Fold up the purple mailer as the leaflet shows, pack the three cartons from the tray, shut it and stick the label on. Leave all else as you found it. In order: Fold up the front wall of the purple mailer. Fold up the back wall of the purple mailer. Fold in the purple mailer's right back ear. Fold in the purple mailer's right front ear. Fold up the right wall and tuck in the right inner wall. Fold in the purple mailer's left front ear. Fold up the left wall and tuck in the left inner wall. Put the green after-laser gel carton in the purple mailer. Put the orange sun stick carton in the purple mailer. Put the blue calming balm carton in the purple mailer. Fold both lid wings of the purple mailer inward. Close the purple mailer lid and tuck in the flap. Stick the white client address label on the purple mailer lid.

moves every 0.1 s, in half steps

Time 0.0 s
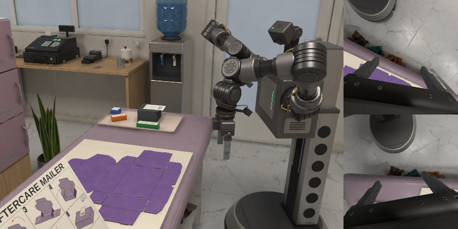C521 R572644632500600500504500400110e556559691 L550643530500600500505500400110e607557508

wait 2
L501498498
L503498495501498503500
L505496489501496503500
L510494485503494504500
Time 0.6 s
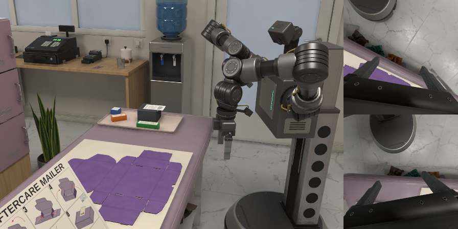C521 R572644632500600500504500400110e556559691 L551643529499600500506501400110e608557506

L511494481502492505500
L513494477502490505500e535504483
L516494476504490506500e541504484
L516492475505490509500e545510479
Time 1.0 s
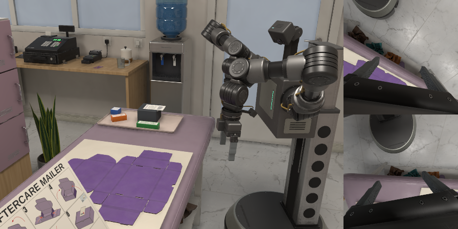C521 R572644632500600500504500400110e556559691 L553642525495600502512503401110e614558503

L519494474506488510500e550520475
L522498473506488510500e550524473
L522502473509486509500e553530472
L522504477509486509500e554536470
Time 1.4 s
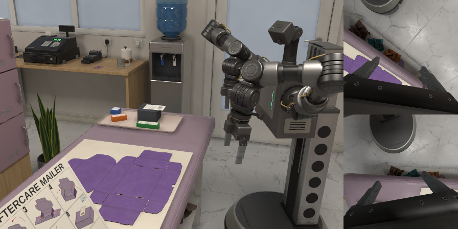C521 R572644632500600500504500400110e556559691 L557641519488599507520509402110e625563498

L521506479511488510500e555542468
L520510485513490510500e553548468
L519516489515490511500e550556469
L515520496516490512500e546564469
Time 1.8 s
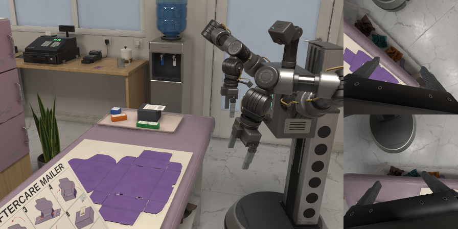C521 R572644632500600500504500400110e556559691 L561643516480597514526519405110e635573491

L509522504516492512500
L503524512516494512500
L497526521517498510500
L492526527519500511500
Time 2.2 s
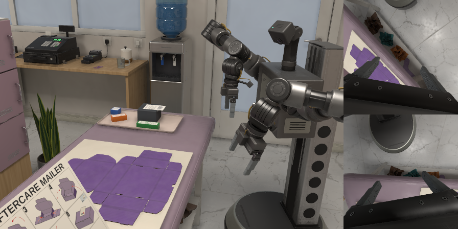C521 R572644632500600500504500400110e556559691 L562648518472593524528532410110e641587485

L485524533516502512500e500580480
L479520534515502511500e491580482
L473518534512504512500e482572487
L468514529507504512500e478560490
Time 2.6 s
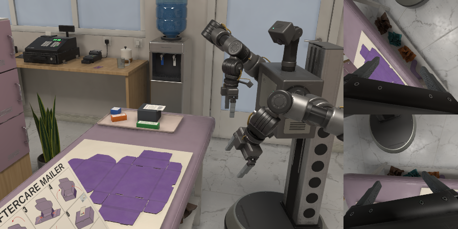C521 R572644632500600500504500400110e556559691 L558652524465587535523544413110e640602482

L465510523505502513500e477548493
L464508516501500512500e475536497
L462506511498500513500e473528496
L461504508497498512500e474524499
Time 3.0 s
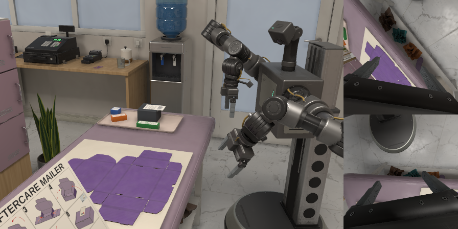C521 R572644632500600500504500400110e556559691 L551654528458583536519547414110e635611481

L458500504494498513500e473520501
L456498504494498513500e471516501
Re500498500 L456496504492500512500e469508501
L458492504490500511500e470502503
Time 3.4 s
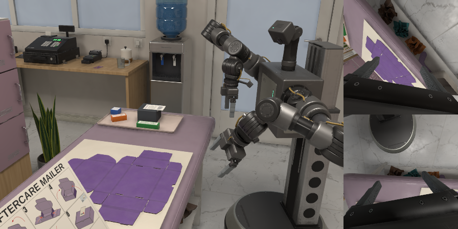C521 R572644632500600500504500400110e556559691 L543654529452581533516545412110e630614481

L456486504488500512500e467496504
Re500498500 L454484503487500514500e467490504
Re502500501 L460484501488500512500e471488504
L461480497485500513500e472484507
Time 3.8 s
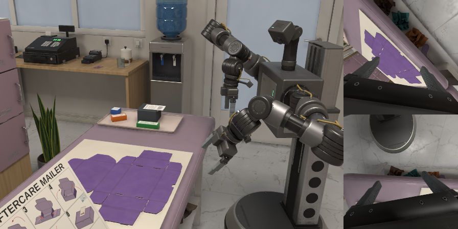C521 R572645632500600500504500400110e556558691 L534652529445579526512539409110e623612482

L464476496483498512500e472480507
L466474493483498512500e474476508
L467472491484498510500e478476505
L470472488484496510500e481468507
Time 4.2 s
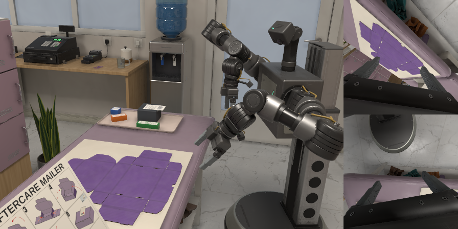C521 R572644632500600500504500400110e556558691 L527647528439577517510529405110e618608483

L473470487484496510500e487468505
L476468484484496510500e491470505
L480468482484496510500e493472506
L481468480482496509500e496470505
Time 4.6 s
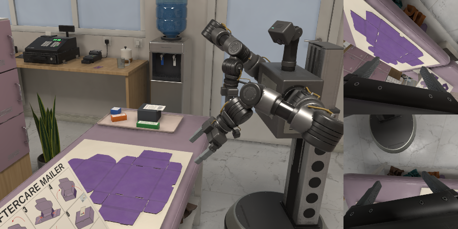C521 R572644632500600500504500400110e556558691 L522641525433574507511520403110e616602484

L483466479484494510500e497466507
L486466478485494508500e497472505
L491468478486494507500e500474504
L492472479486496507500e502474505
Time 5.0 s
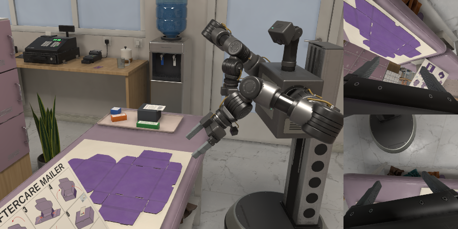C521 R572644632500600500504500400110e556558691 L519635520429570498514510401110e615596485

L492472479488496507500e505476504
L493474481490494506500e505480503
L497478483491494505500e503482504
L496480485491496505500e503484504
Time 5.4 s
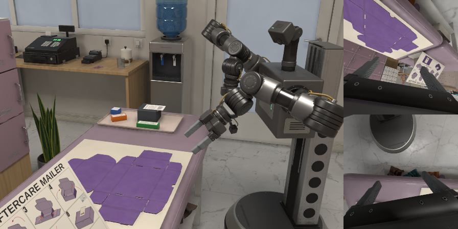C521 R572644632500600500504500400110e556558691 L518630517426567490517504401110e616592486

L497482488494496504500e505484503
L498486490496498505500
L499490493496498503500
L500494496
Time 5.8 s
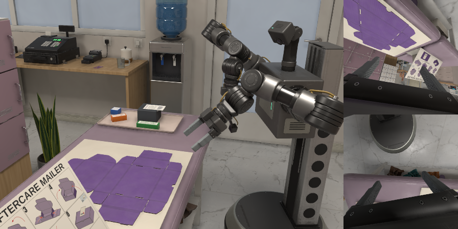C521 R572644632500600500504500400110e556558691 L518627514425564487518501402110e617590486

hold
hold
hold
B500500501
B500500507
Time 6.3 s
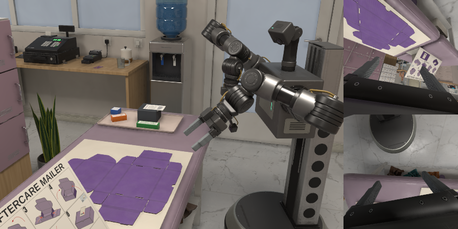C521 R572644632500600500504500400110e556558691 L518626514425564486519500402110e617590487

B500500517
B500500527
L504500497 B500500536
L504500497 B500500545
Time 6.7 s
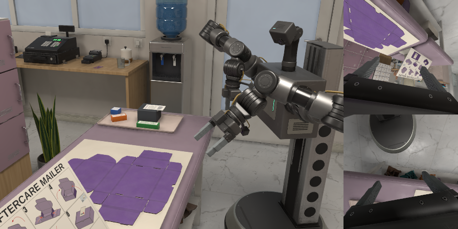C521 R573644625500600500513500401110e553558684 L530627502426564479527500404110e628590484

B500500553
L503498499 B500500559
R501500498 B500500567
L503500499 B500500572
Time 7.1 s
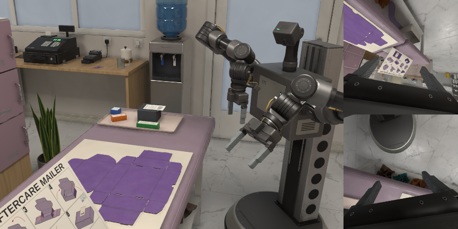C521 R578644611500600500531500405110e547558666 L559626482432564466545500411110e657590483

B500500576
L503500499500498500500 B500500578
B500500580
B500500581
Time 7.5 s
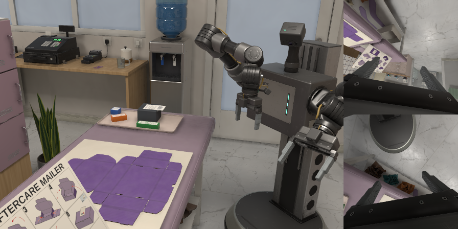C521 R587644594500600500553500415110e544558641 L599627465442565450565500424110e694590489

B500500581
B500500580
B500500574
B500500571
